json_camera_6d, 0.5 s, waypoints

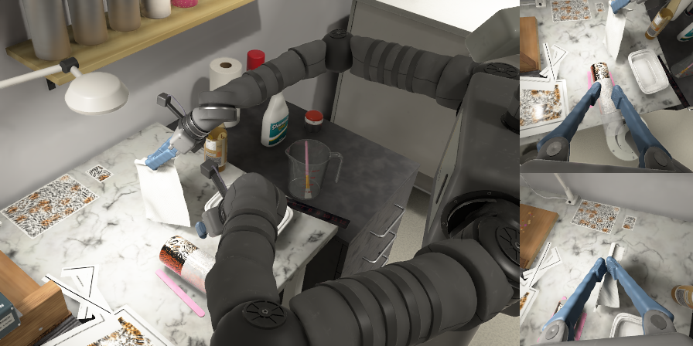R -261 -28 1265, -68 47 56, 18 -63 75, 1. L -99 108 1033, -37 24 90, 85 -30 43, 22. Camera 1047, 6 -76 -65
{"right": {"position": [-0.261, -0.028, 1.265], "rotation": [-0.709, -0.613, -0.348, 0.180, -0.634, 0.752], "gripper": 0.001}, "left": {"position": [-0.099, 0.108, 1.033], "rotation": [-0.374, -0.923, 0.091, 0.851, -0.303, 0.429], "gripper": 0.022}}

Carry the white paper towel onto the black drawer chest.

{"right": {"position": [-0.240, -0.021, 1.327], "rotation": [-0.757, -0.577, -0.305, 0.181, -0.635, 0.751], "gripper": 0.000}, "left": {"position": [-0.099, 0.108, 1.034], "rotation": [-0.369, -0.925, 0.096, 0.854, -0.296, 0.427], "gripper": 0.022}}
